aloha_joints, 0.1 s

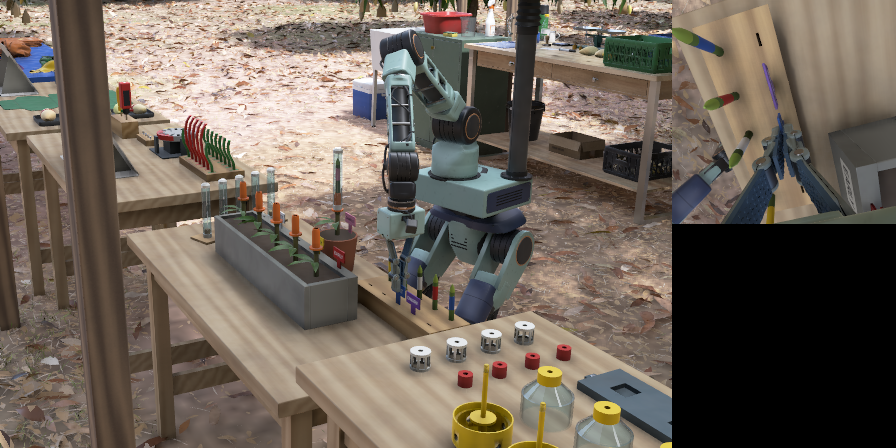R joints -6 47 29 95 -30 46 -26, 503 239 801, 0 0 -100, 97 -26 0, 2. Torso joints 305. Camera 1863 1502 1550, -64 -70 -31, -74 67 1
[-0.104, 0.821, 0.512, 1.658, -0.523, 0.803, -0.459, 0.01, 0.305]

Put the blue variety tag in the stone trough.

[-0.091, 0.786, 0.531, 1.655, -0.503, 0.842, -0.474, 0.00, 0.305]
